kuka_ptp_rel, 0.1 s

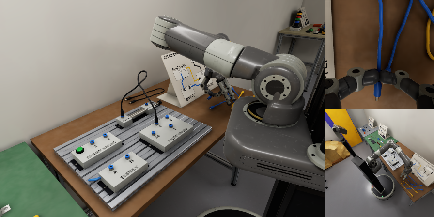R joints 10 77 -76 108 56 87 54, 299 -464 61, 0 0 -100, -97 26 0, 0, tips 0 -13 159, 30 107 171, 0 8 161, -30 107 170. Torso joints 780. Base. Camera 137 617 590, 34 -80 -50, -92 -39 -1

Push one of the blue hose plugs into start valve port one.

PTP_REL {A1 -0.08, A2 -0.10, A3 -0.08, A4 0.04, A5 -0.13, A6 0.05, A7 0.04}
GRIP(0.2)
SET_index({index_x 0.0, index_y 1.8, index_z -1.0})
SET_ring({ring_x 0.0, ring_y -3.0, ring_z 0.7})
